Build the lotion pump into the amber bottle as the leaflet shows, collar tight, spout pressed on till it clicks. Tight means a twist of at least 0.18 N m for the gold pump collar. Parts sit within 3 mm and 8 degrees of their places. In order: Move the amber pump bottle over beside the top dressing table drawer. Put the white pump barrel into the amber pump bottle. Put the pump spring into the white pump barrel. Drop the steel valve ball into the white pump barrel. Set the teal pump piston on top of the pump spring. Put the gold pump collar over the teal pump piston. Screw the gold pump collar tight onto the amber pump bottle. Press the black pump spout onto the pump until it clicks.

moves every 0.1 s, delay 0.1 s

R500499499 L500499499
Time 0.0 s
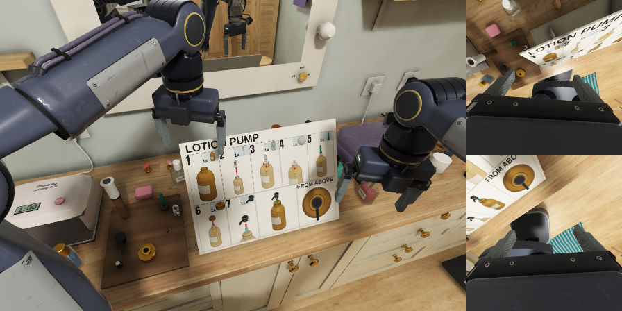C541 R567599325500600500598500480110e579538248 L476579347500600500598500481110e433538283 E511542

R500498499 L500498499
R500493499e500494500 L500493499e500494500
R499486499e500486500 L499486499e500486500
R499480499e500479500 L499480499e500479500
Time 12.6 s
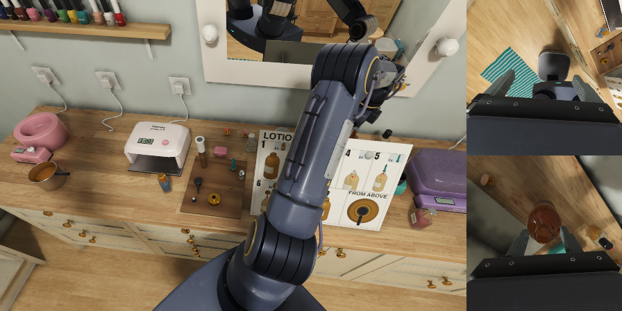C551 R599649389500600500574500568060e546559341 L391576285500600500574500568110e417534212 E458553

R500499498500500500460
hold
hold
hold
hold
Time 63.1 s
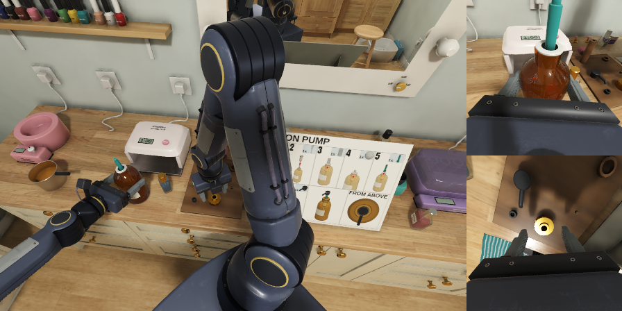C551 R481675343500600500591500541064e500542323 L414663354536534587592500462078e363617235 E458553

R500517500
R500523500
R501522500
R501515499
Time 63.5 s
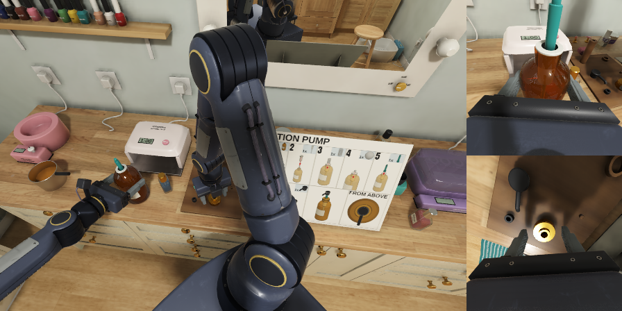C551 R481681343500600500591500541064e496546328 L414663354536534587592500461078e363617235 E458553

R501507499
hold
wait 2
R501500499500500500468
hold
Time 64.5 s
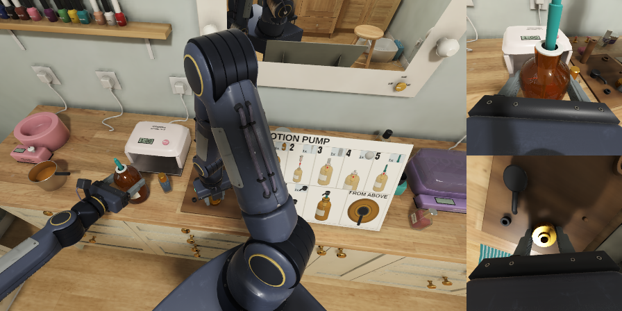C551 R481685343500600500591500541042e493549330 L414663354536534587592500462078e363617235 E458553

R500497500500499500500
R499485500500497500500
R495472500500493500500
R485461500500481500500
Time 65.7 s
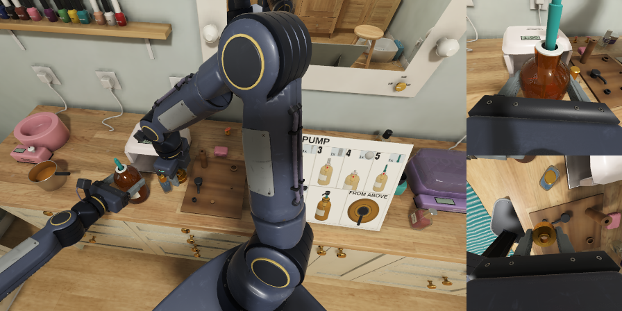C551 R454649345500600500523500597042e507539319 L414663354536533587592500462078e363617235 E458553

R455466504500464500500
R455468504500465500500
R453469504500464500500
R451473504500463500500
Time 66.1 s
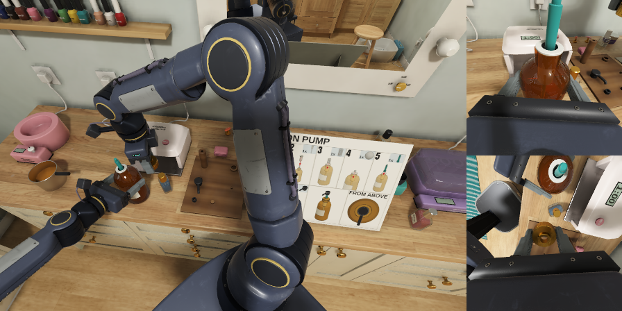C551 R435635347500600500472500596042e501541322 L414663354536533587592500462078e363617235 E458553

R452479504500463501500
R461498503500464501500e468519509
R473516502500466501500
R487523501500476500500
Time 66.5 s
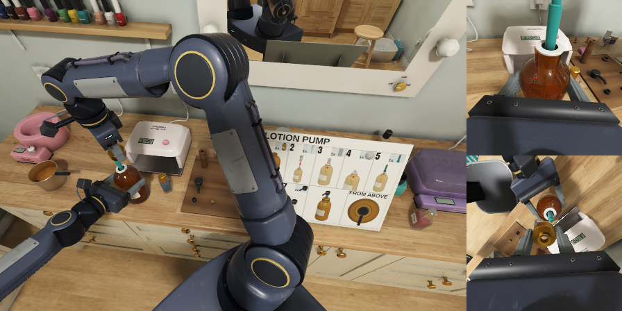C551 R416628349500600500427500568042e488548326 L414663354536533587592500462078e363617235 E458553

R497520500500487500500
R501512499
hold
R501500500500500501500
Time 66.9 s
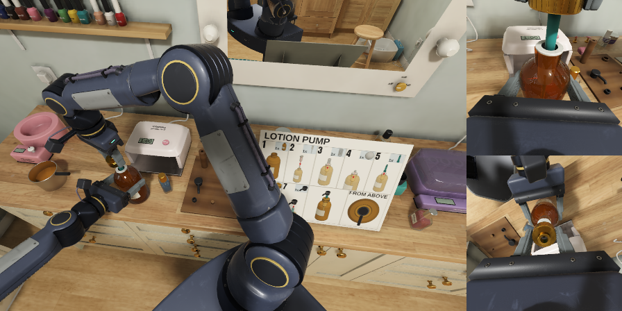C551 R412636349501600500413501548042e484552328 L414663354536533587592500462078e363617235 E458553

hold
hold
hold
R502500499
R502501500
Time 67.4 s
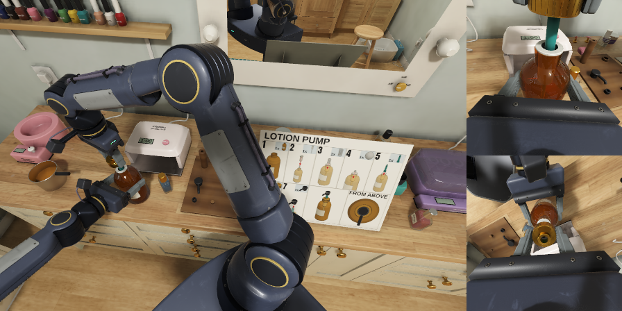C551 R412636349500600500412500548042e484552328 L414663354536533587592500461078e363617235 E458553

R502503500
R501504500
R501505499
R501505499
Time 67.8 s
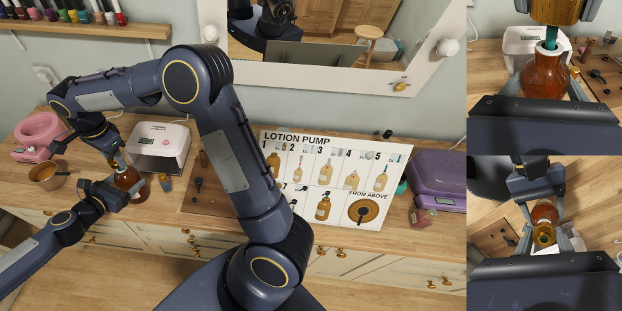C551 R412638349500600500413500548042e484553329 L414663354536533587592500461078e363617235 E458553

R501505500
R501505500
R501505499
R501505499
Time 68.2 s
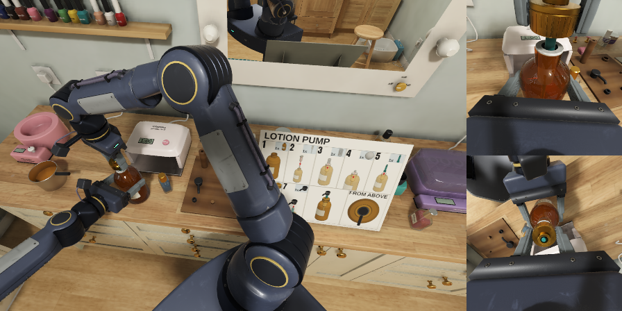C551 R413640349500600500413500548042e483553329 L414663354536533587592500461078e363617235 E458553

R501505499
R501505499
R501504499
R501504500501498500500
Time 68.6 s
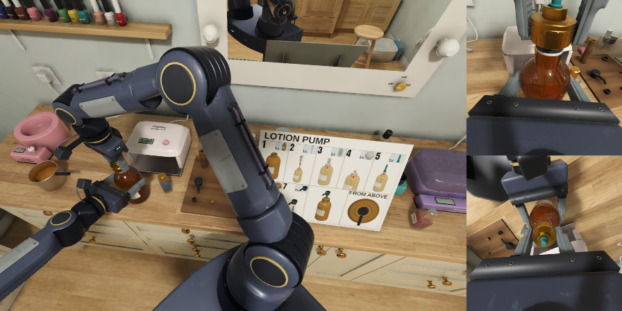C551 R413642349500600500413500548042e483554330 L414663354536533587592500462078e363617235 E458553

R501504500501492500500
R501503499500485500500
R501502499500480500500
R501502499500479500500
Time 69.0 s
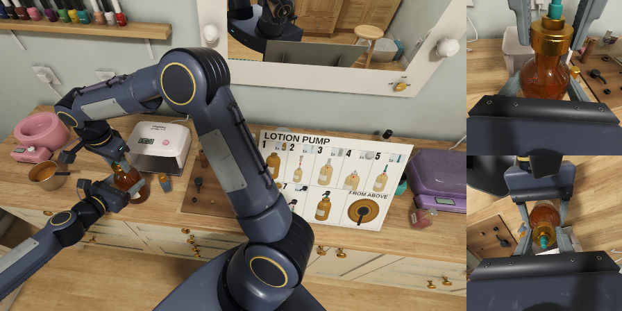C551 R413644349500600500406500535042e483555330 L414663354536533587592500462078e363617235 E458553

R500502499500480500500
R500502499500480500500
R501502499500480500500
R502503500500481500500
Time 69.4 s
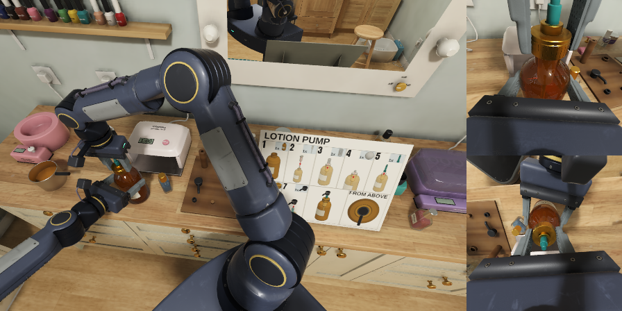C551 R412645349500600500400500506042e483556332 L414663354536533587592500462078e363617235 E458553

R501503500500486500500
R501504499500491500500
hold
hold
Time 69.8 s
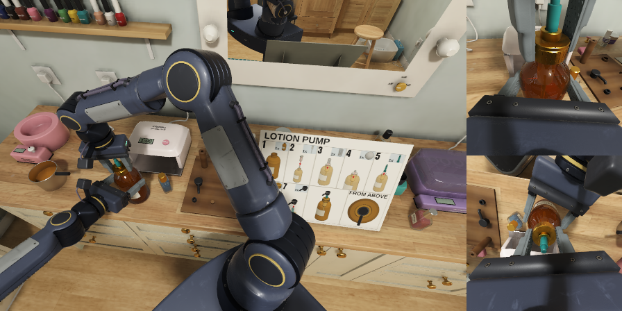C551 R412647349500600500401500488042e483557334 L414663354536533587592500462078e363617235 E458553

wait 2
R501501500500504500500
R501501500500523500500
R501501500500545500500
R501501499500556500500
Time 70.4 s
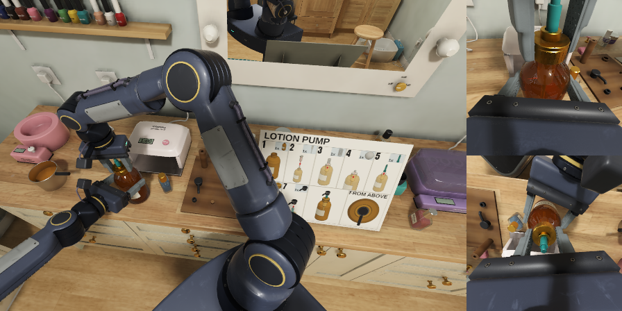C551 R412647349500600500400500500042e483557334 L414663354536534587592500462078e363617235 E458553

R501501499500559500500
R501501499500558500500
R501501499500558500500
R502501499500559500500
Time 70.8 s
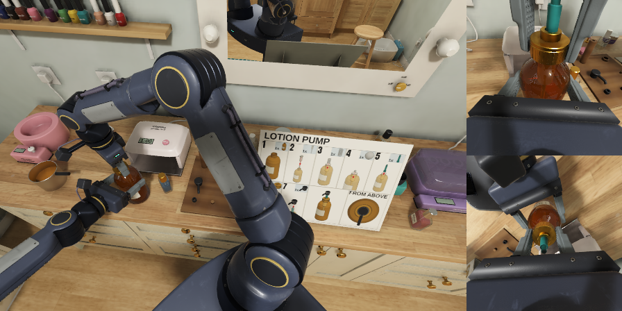C551 R412647349500600500430500572042e480555329 L414663354536533587592500461078e363617235 E458553

R502501499500559500500
R502501499500560500500
R502501499500559500500
R502501499500559500500
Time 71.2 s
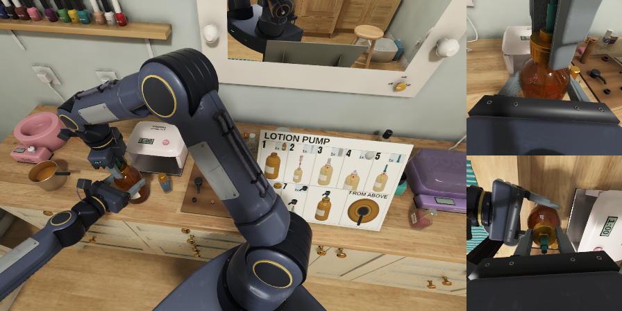C551 R412647349500600500506500600042e478553323 L414663354536533587592500461078e363617235 E458553

R502501499500560500500
R501501499500560500500
R501501499500559500500
R501501499500559500500e486501482
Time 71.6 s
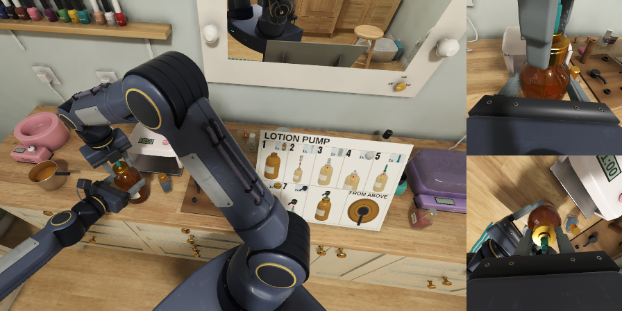C551 R412647349500600500578500563042e474551317 L414663354536533587592500461078e363617235 E458553

R502501499500559500500
R501501499500558500500
R501501499500560500500
R501501499500559500500
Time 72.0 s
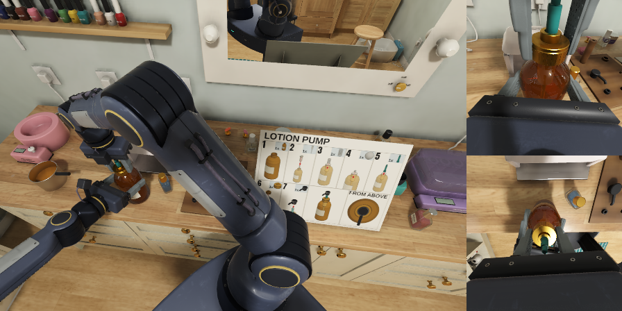C551 R412647350500600500599500485042e470552310 L414663354536534587592500461078e363617235 E458553

R501501499500559500500
R501501499500559500500
R501501499500556500500
R501501499500536500500
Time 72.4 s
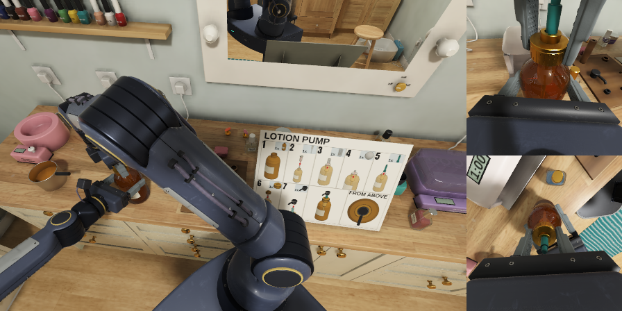C551 R412647350500600500555500417042e465553303 L414663354536534587592500461078e363617235 E458553

hold
R501501499500503500500
hold
R501499500500500500500
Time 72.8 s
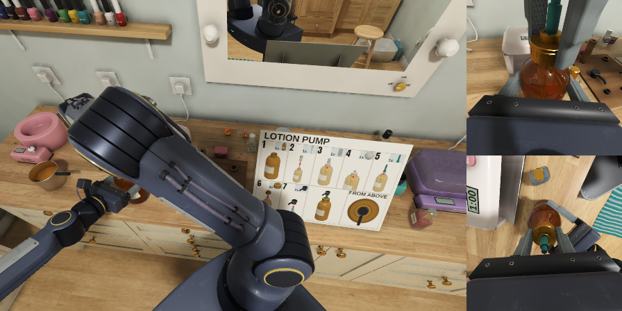C551 R412647349500600500527500404042e463554301 L414663354536533587592500461078e363617235 E458553

hold
hold
hold
R501499499500500500510
R501499499500500500509
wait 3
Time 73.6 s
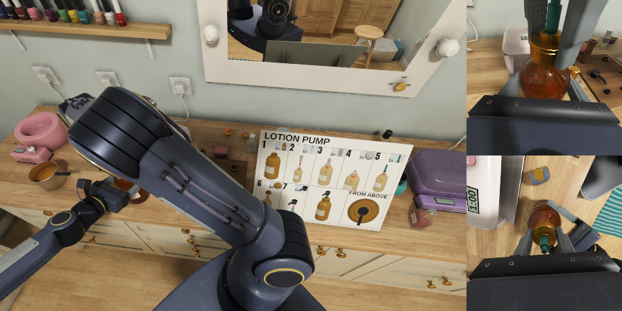C551 R412647349500600500527500404048e464554300 L414663354536533587592500461078e363617235 E458553

hold
R501500500500499500500
R501500500500482500500
R501501499500461500500
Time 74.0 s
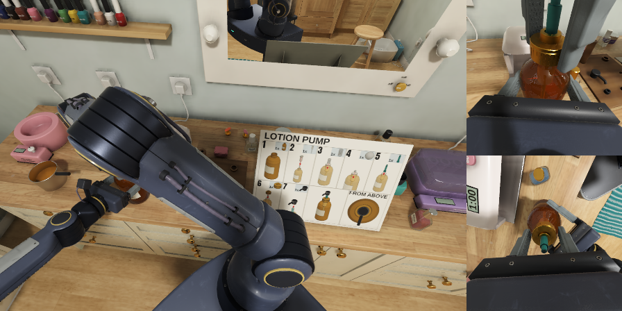C551 R412647349500600500530500405051e463554301 L414663354536534587592500461078e363617235 E458553

R501500499500448500500
R502500499500445500500
R502499500500444500500
R501499500499444500500
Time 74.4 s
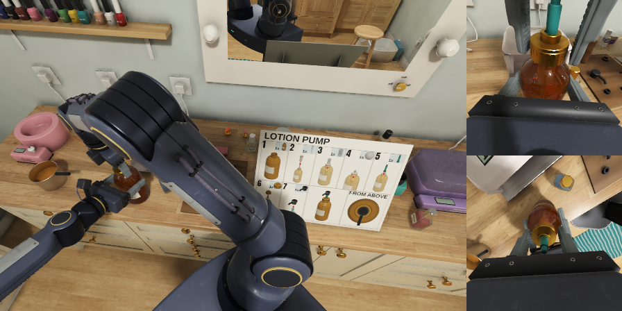C551 R412648349500600500586500449051e467552306 L414663354536534587592500461078e363617235 E458553

R501499500499443500500
R501499499500444500500
R501499499500445500500
R501500499500444500500
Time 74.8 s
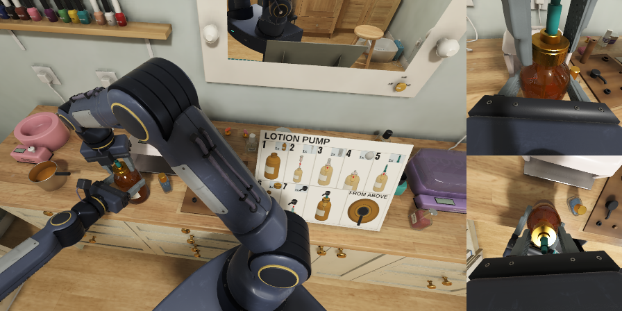C551 R412648349500600500596500526051e472552313 L414663354536534587592500461078e363617235 E458553

R501500500500444500500
R501499500500445500500
R501499499499445500500
R501499499499443500500
